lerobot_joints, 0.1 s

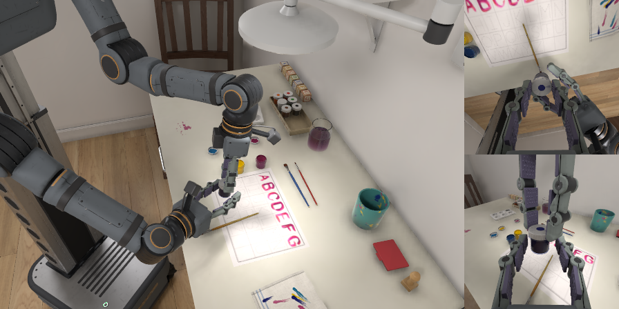R joints 30 -10 28 77 -67 63, 537 105 164, 15 96 -24, 99 -16 -3, 49. L joints 26 -9 74 1 -103 -140, 539 117 202, -6 -16 -99, 59 -80 10, 35. Torso joints 868. Camera 813 -366 838, -34 62 -71, 88 48 0
{"right_j1.pos": 30.2, "right_j2.pos": -9.9, "right_j3.pos": 28.1, "right_j4.pos": 77.3, "right_j5.pos": -66.6, "right_j6.pos": 63.3, "right_grip.pos": 46, "left_j1.pos": 26.1, "left_j2.pos": -8.9, "left_j3.pos": 74.2, "left_j4.pos": 1.4, "left_j5.pos": -103.0, "left_j6.pos": -139.5, "left_grip.pos": 33, "t1.pos": 868.0}

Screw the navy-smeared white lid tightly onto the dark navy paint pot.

{"right_j1.pos": 30.5, "right_j2.pos": -9.9, "right_j3.pos": 27.6, "right_j4.pos": 77.3, "right_j5.pos": -66.9, "right_j6.pos": 63.2, "right_grip.pos": 47, "left_j1.pos": 26.1, "left_j2.pos": -8.9, "left_j3.pos": 74.2, "left_j4.pos": 1.3, "left_j5.pos": -103.0, "left_j6.pos": -139.3, "left_grip.pos": 19, "t1.pos": 868.0}
